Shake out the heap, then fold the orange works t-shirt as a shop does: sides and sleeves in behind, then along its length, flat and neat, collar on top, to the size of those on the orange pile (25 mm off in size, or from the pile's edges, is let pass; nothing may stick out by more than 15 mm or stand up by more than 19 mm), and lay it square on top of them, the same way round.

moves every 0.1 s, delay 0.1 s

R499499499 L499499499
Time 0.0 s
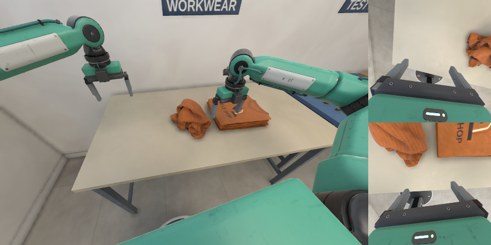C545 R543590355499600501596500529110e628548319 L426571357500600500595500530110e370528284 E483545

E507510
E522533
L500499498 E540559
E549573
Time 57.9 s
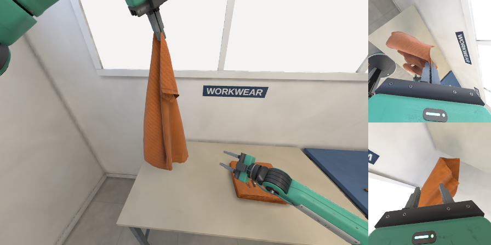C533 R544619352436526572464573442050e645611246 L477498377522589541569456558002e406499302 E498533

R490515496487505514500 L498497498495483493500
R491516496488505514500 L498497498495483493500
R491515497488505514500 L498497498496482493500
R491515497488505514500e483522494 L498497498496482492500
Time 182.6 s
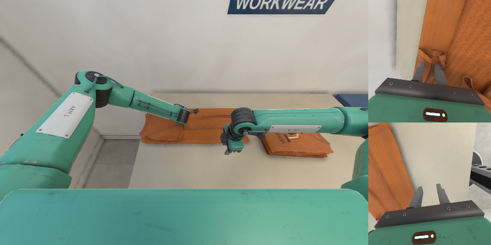C553 R546636314500600500501500400037e636565298 L487660388490574566511567426028e420565333 E500553

L498499508
L499499506
L498499504
L498499502
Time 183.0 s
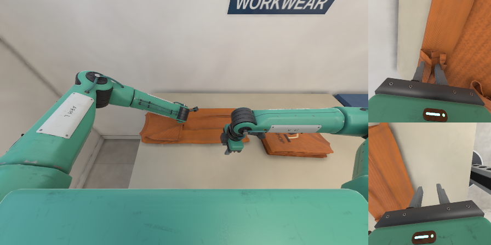C553 R546636314500600500501500400037e636565298 L487660392490574566511567426028e420565333 E500553

hold
hold
hold
L500496498
L499494498
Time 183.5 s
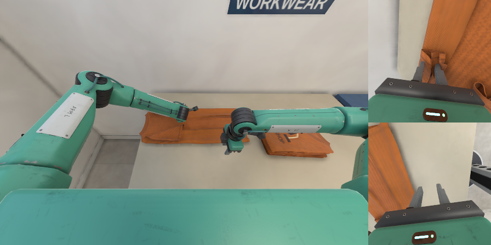C553 R546636314500600500501500400037e636565298 L487660392490574566511567426028e420565333 E500553

L499494499
hold
hold
hold
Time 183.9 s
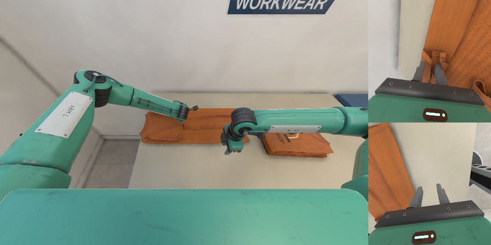C553 R546636314500600500501500400037e636565298 L487659392490574566511567426028e420564333 E500553

hold
L499500500500500500492
L499502501500500500483
L499502501
L499501501
hold
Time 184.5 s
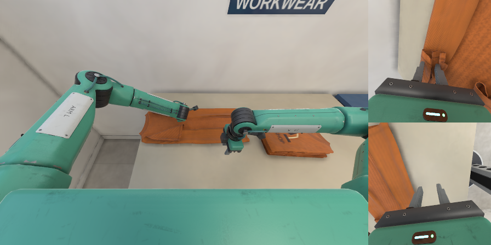C553 R546636314500600500501500400037e636565298 L487660393490574566511567426028e420565333 E500553

hold
L499499499500500500494
L499499499500500500494
hold
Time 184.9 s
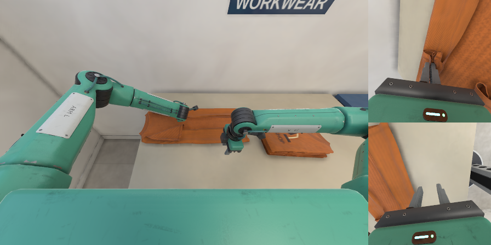C553 R546636314500600500501500400037e636565298 L487660393490575566511567426003e420565333 E500553

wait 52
L498496496
L497492492499500500500
L496487489498500499500
L495484487497500499500e493485500
L495483485497500499500e493484500
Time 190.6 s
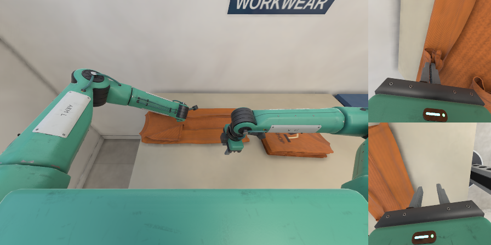C553 R546636314500600500501500400037e636565298 L486657391490575565511566425003e418562333 E500553

L495482485497500500500e491486499
L495487487497500500500e492490499
L496489492498500500500e495493499
L497496495
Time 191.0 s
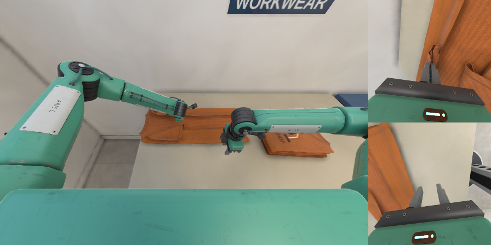C553 R546636314500600500501500400037e636565298 L484650385491578562512562423003e414556333 E500553

hold
hold
hold
hold
hold
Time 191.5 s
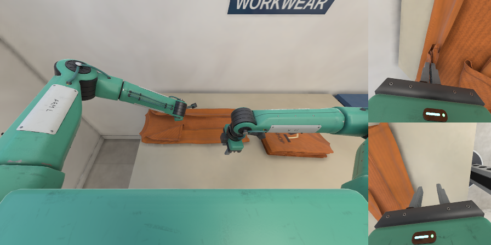C553 R546636314500600500501500400037e636565298 L484650384491579561512562422003e413555333 E500553

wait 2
L498499496497502500500
L497499493495504499500
L495499489492505499500
L494499486490507500500
L493499486489508500500
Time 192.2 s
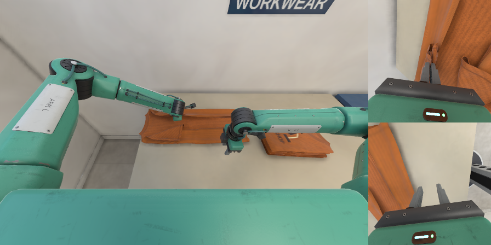C553 R546636314500600500501500400037e636565298 L483650382494583556508556418003e411554332 E500553

L493499485489508499500
L493499485489508499500
L493499486489508500500
L494499489491506500500e495493498
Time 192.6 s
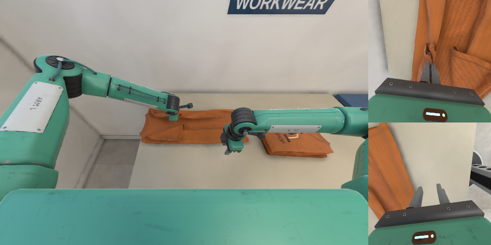C553 R546636314500600500501500400037e636565298 L481650376500590543499543410003e405551330 E500553

L497499491494504500500
L498499495497502500500
L499499498
L499499499
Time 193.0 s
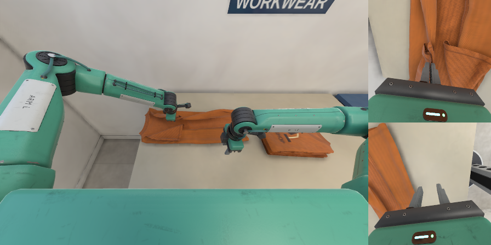C553 R546636314500600500501500400037e636565298 L479649373503594534493534406003e403548330 E500553

hold
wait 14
R502499498 L502496503499499500500
R506499496 L505493507497499500500
R511499495 L510488511496498500500
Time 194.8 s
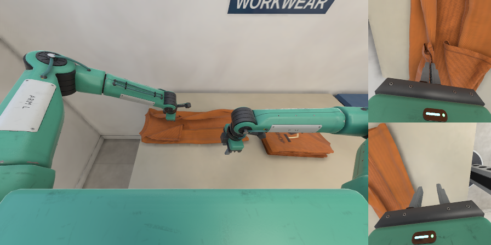C553 R546636314500600500501500400037e636565297 L480649374502594533493534406003e403548330 E500553

R514500494 L512486514495498500500
R516500493 L512485516494497500500
R517499493 L511487518494497500500
R518499493 L511488519494497500500
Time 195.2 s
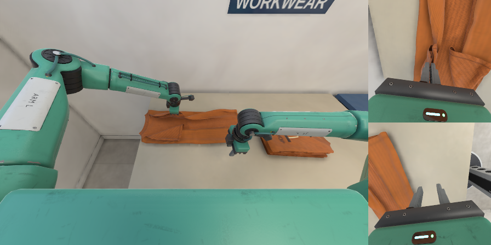C553 R552636312500600500501500400037e641565291 L484644380501596527496527404003e408547331 E500553

R518499493 L510489520494497500500
R520499493 L509489521495498500500e522504505
R521499493 L509491521495498500500
R521499493 L508492522494499500500
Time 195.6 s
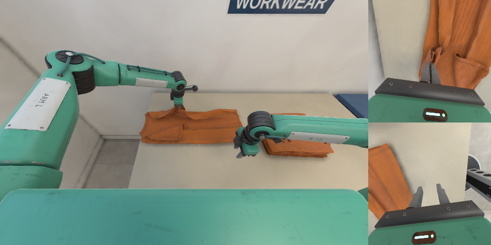C553 R560636309500600500501500400037e647563282 L488640388500598518500518402003e416549333 E500553

R521499493 L507493522494500500500
R522499493 L506493523494500500500
R524499493 L505494523494500500500
R524499493 L504495524495500500500
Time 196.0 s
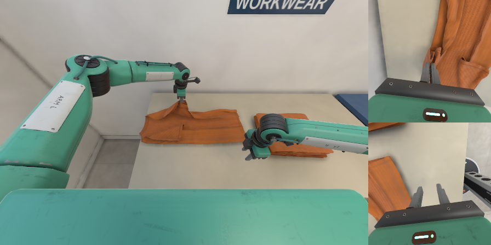C553 R569636307500600500502500400037e652562270 L492637398500600509501509400003e425553334 E500553

R524499494 L504495524495500500500
R519499495 L502497519496500500500
R513499496 L501498512497500500500
R506499497 L499499505
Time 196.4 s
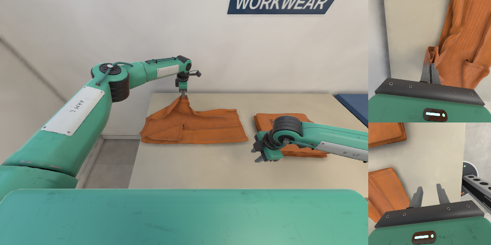C553 R579636305500600500501500400037e656560257 L493636408500600501501501400003e439559335 E500553

hold
hold
hold
L499498499
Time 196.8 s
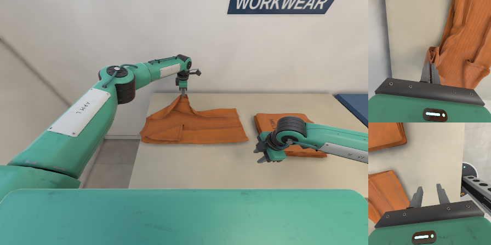C553 R581636304500600500501500400037e657559255 L493636409500600500501500400003e442561334 E500553

hold
L498499500501500500500
L495501504504500500500
L491503509508500500500
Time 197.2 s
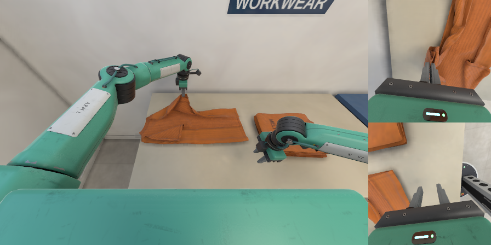C553 R581636304500600500501500400037e656559255 L493636410500600500501500400003e442561334 E500553

L487505514512500500500e487495501
L485507516514500499500
L485508517515500499500
L486510517515500500500
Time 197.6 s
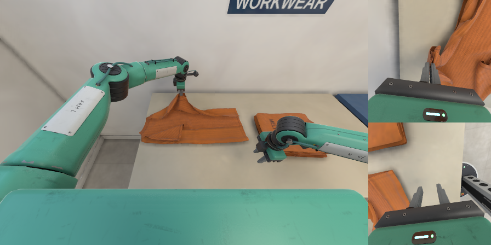C553 R581636304500600500501500400037e657559255 L489638416500599515501515401003e436558335 E500553

L486511517515500500500
R499499499500501500500 L485512517516500500500
L485513516516500500500
L486515516515499500500
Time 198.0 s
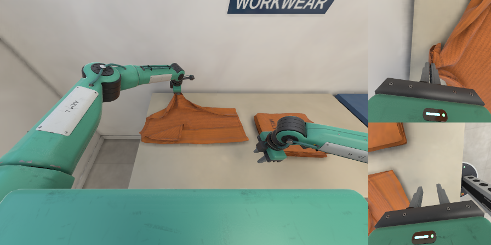C553 R581636304500600500501500400037e657559255 L483643423500593536501536407003e429559335 E500553

L486517515515499500500
L487517515514500500500
L487518514514500500500
L488518512513500500500e500521498
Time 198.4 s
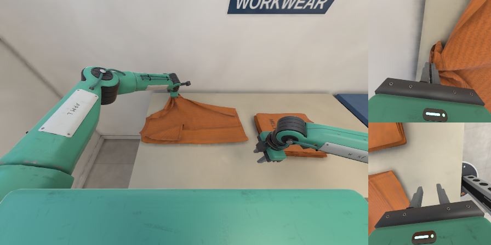C553 R581636304500600500501500400037e657559255 L478650430499584555501555416003e427562334 E500553

L491514508510500500500e499520497
L494508505507500500500
L497503502
hold
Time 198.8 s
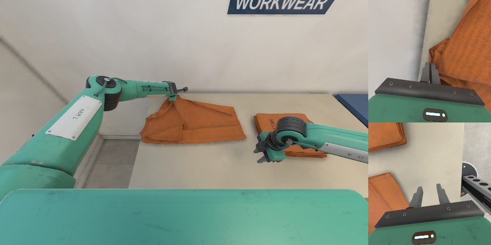C553 R581636304500600500501500400037e657559255 L475657434499575566501566425003e426569333 E500553

hold
hold
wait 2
L498498498
hold
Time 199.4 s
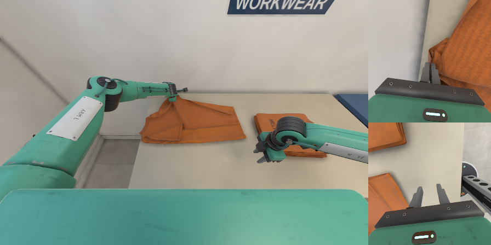C553 R581636304500600500501500400037e657559255 L475657434499574567501567426003e426570333 E500553

hold
hold
L499496498500500500527
L499494498
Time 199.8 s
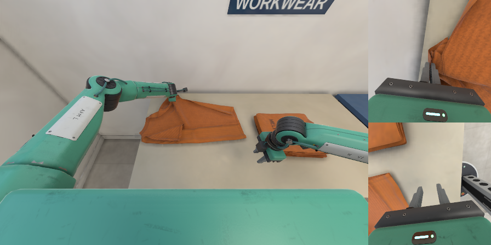C553 R581636304500600500501500400037e657559255 L474657434499574567501567426004e426569333 E500553

L499494499
hold
hold
hold
hold
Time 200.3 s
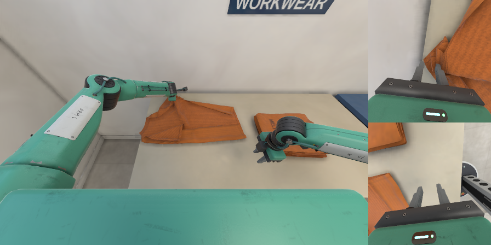C553 R581636304500600500501500400037e657559255 L474656434499574567501567426030e425568333 E500553

hold
L499490497
L499480496
R499499499 L499471493500499499500
L498472490498497498500
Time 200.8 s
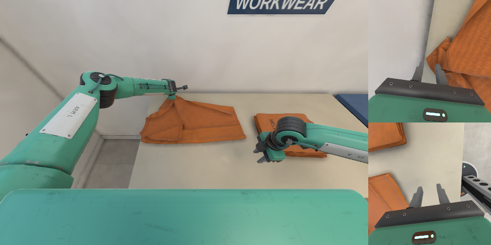C553 R581636304500600500501500400037e657559255 L475651433499574567501567426030e423565334 E500553

L497479490496493496500e494485500
L495490492493490494503e499494500
L493495493492488493500e500498500
L490496492492488493500
